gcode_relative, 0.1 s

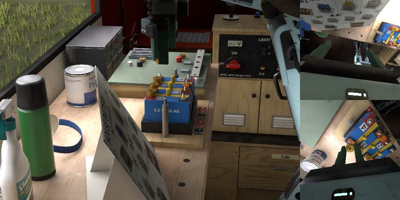R 460 -79 191, 0 0 -100, -83 56 0, 25. L 375 339 345, 0 0 -100, 0 -100 0, 110. Base. Camera 228 1389 669, 16 -91 -39, -99 -17 -2

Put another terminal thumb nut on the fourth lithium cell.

T1 G91 G1 X0.1 Y0.1 Z-2.3 A0.0 B0.0 C0.0 S0.4
